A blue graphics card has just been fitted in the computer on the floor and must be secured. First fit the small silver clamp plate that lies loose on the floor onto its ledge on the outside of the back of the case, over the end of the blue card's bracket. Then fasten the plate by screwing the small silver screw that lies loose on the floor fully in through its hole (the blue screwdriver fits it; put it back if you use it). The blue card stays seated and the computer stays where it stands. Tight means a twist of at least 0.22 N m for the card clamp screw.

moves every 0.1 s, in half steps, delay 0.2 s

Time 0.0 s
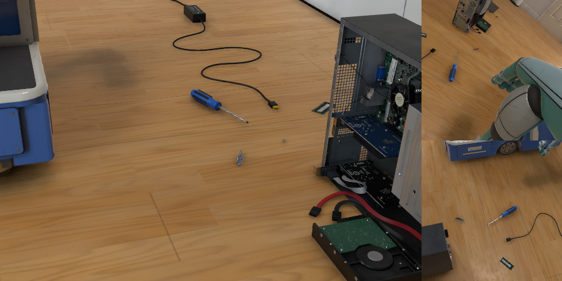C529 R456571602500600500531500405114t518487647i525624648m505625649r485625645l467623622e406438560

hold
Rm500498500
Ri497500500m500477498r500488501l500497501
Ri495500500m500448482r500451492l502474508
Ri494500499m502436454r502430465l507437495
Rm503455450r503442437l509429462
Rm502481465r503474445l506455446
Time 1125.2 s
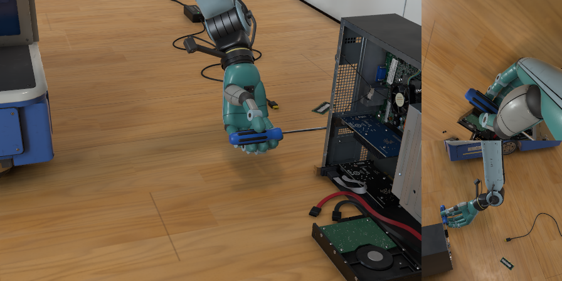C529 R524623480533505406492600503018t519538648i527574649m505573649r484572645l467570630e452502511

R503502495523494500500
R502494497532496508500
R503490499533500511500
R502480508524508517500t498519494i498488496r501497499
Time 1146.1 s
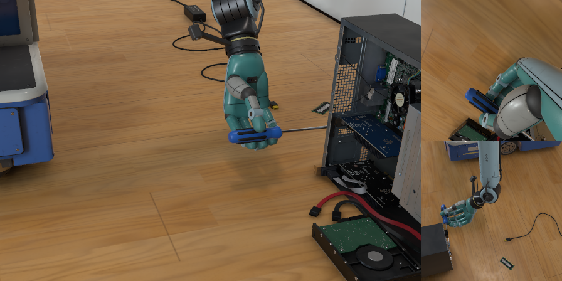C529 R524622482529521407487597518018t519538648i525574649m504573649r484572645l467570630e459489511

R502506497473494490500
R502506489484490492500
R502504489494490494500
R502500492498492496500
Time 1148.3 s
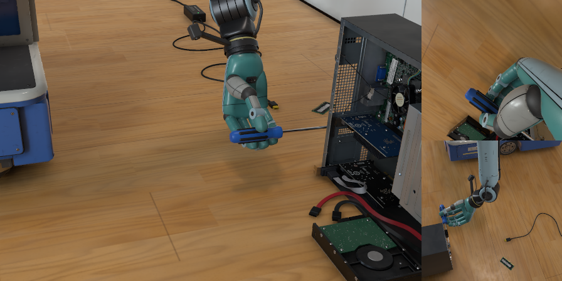C529 R525621479535520408484598515018t519538648i525574649m504573649r485572645l467570630e459489511

R498522518489512479500
R499518516508512484500
R500508512522506495500
R501498506533502504500
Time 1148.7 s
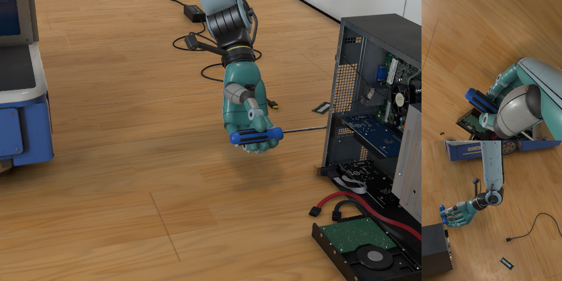C529 R524623481532507406493600504018t519538648i525574649m504573649r485572645l467570630e453501512

R502490501534498509500
R504480490526494516500
R505472484511488521500
R505476484493488515500
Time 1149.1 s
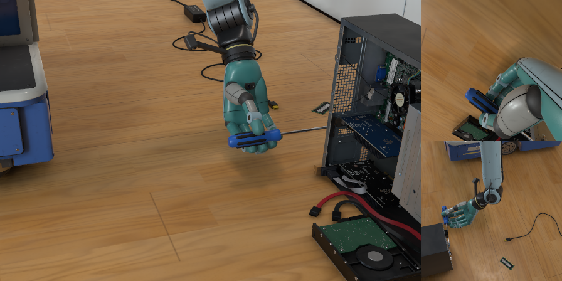C529 R524624482531521407492598519018t519538648i525574649m504573649r485572645l467570630e458489510

R504488490478492505500
R504500498468496494500
R502508504467500489500
R500516512476506483500
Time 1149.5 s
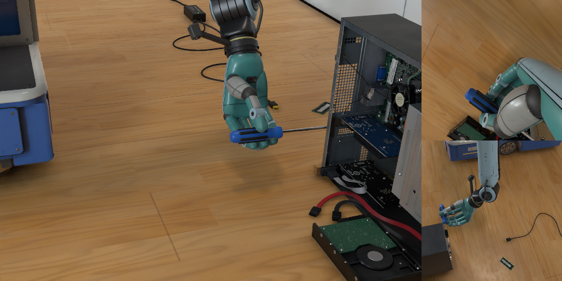C529 R525621479535520408484597516018t519538648i525574649m504573649r485572645l467570630e459490510

R497522520489512479500
R498518518507510485500
R500508512522506495500
R501498506533502504500
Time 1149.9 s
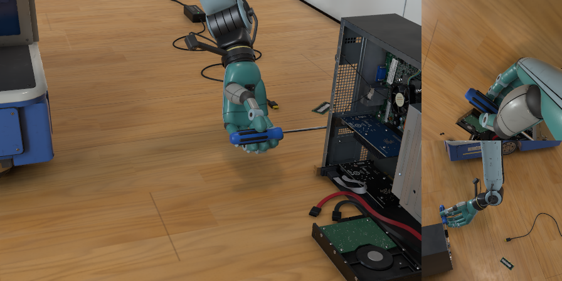C529 R524623481532507406493600505018t519538648i525574649m504573649r485572645l467570630e453501512

R503492499535498508500t496520493m501495498
R505490489527492510500
R504490482515486507500
R504496482497486501500
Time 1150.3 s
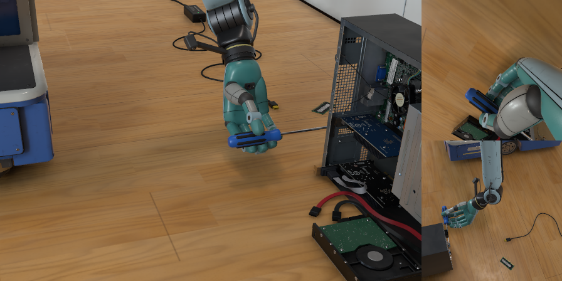C529 R524624482531521407492598519018t518538648i525574649m505573649r485572645l467570630e458490510

R505500489482492496500
R502506497470496491500e461576514
R503506502467500489500
R502500508471504494500
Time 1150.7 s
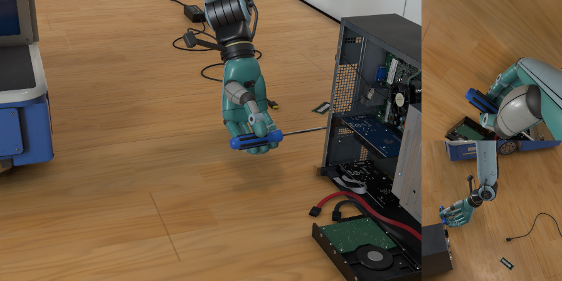C529 R525624479537520409490598518018t518538648i525574649m505573649r485572645l467570630e457491509

R501492514481508500500
hold
R501492510496506502500
R501496506
